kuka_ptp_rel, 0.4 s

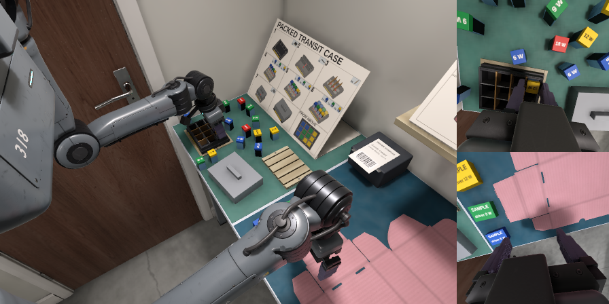R joints -2 -1 -10 103 -5 -102 15, 414 -168 134, 0 0 -100, 0 -100 0, 94. L joints -9 -5 18 98 2 -80 -14, 386 345 50, 14 2 -99, 11 -99 0, 34. Torso joints 596. Base. Camera 239 -351 739, 15 64 -75, 92 -37 -13

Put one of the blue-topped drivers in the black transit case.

L: PTP_REL {A1 -1.13, A2 0.65, A3 1.27, A4 3.75, A5 6.41, A6 -2.55, A7 6.92}
